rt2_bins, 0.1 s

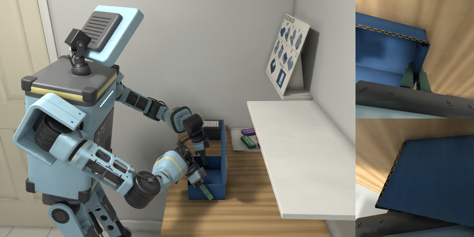R 507 -29 25, 59 -25 -77, -2 95 -33, 30. L 483 200 47, 25 0 -97, -2 100 0, 9. Base. Camera 501 -1133 865, -9 91 -41, 100 9 -4

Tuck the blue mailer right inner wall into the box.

0 128 127 136 131 130 129 160 128 128 128 128 128 128 255 128 128 128
